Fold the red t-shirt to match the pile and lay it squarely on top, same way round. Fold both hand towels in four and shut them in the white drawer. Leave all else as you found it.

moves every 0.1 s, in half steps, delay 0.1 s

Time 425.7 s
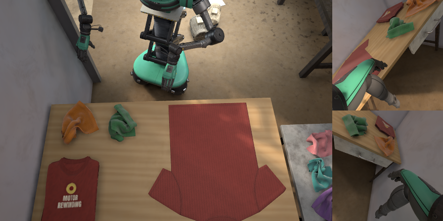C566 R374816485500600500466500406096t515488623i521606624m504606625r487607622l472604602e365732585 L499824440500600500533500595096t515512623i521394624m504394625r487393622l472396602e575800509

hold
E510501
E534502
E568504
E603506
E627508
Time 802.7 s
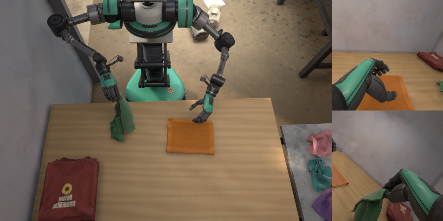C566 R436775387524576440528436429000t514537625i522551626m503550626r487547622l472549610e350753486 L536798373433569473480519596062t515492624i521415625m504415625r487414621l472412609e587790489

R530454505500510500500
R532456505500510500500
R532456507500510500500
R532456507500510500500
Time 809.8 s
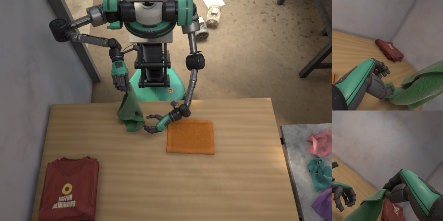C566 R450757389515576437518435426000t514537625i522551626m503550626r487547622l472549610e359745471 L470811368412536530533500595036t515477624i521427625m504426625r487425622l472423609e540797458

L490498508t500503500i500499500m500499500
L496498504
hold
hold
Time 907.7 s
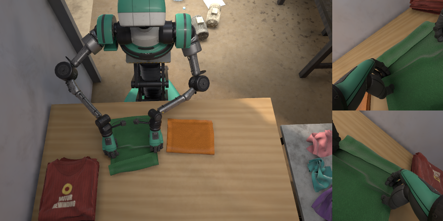C566 R425841336508600500512499401036t516524624i521574625m504576625r487575622l472577609e365771423 L479840342491600498488500599035t516477624i521427625m504425624r487425622l472423609e546800423

Rt499489500i500505500m500503501 Lt499510501i500494500m500495501
Rt499491500i500504500m500503501 Lt499508501i500496500
Rt500492500 Li500497500m500495501
Rm500503501 Lt500504500
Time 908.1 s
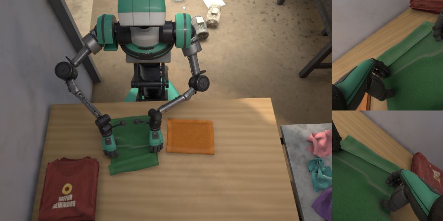C566 R425841336508600500511499401049t515515624i521579625m504577625r487579622l472581609e365771423 L479840342491600499488500599049t515486625i521421625m504423625r487421622l472420609e546800423

R500510500t500503500i500499500m500501501r500495500l500495500 Lt500496500i500501500m500499501r500505500l500504500
Rt501512499i500495499m500498500r500494500l500494500 L500508500t501489499i500505500m500502500r500506500l500505500
R500508500t501518498i500492499m500497500 Lt501482497i500509499m500504500
Rt501518497i500492499m500496499 Lt501482497i500509499m500505500l500503500
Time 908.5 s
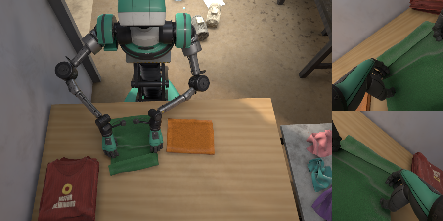C566 R426841336508600500511499401033t516526623i521573625m504576624r487573622l472575609e365771422 L479840342491600498488500599033t515473623i521427625m504424625r487427622l472424609e546800423

Rt501513497i500493499m500495499r500497500l500497500 Lt501487498i500508499m500506500r500503500l500504500
Rt500506499m500495500r500495500l500495500 Lt500496500i500504500m500505500r500504500l500505500
R500508502i500496500m500495501 Li500503500m500505500r500505500l501505500
Rt499499501i500498500r500496500l500496500 Lt500502501r500505500l501505500
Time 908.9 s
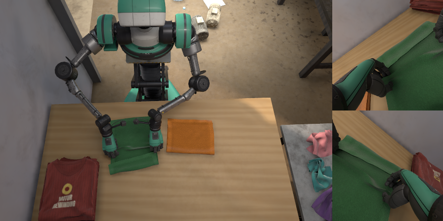C566 R426841335508600500512499401021t516534621i521568624m504571624r487569622l472571609e365771422 L479840342491600498488501599021t516466622i521432625m504429624r487431622l472430609e546800423

Rt499497502i500500501r500497500l500497500 Lt500504501i500501500r500504500
Rt499496502r500497500l500497500 L500508502r500503500l500503500
Rl500499500 Lt499504501l500501500
Rt500495501i500501500m500500501r500501500l500502500 Lt499505501i500499500m500500501r500498500l500498500
Rt500494501m500499501r500503500 L500508502t499506501m500501501r500496500l500496500
